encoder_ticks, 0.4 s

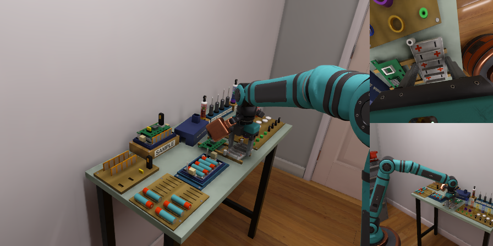R joints 32 15 97 0 67 -126, 678 -386 805, 0 0 -100, -100 -7 0, 68. Camera 201 407 1348, 63 -64 -45, -69 -72 6
2413,2222,3155,2051,2810,611,68

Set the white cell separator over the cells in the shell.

2410,2221,3150,2047,2818,616,66
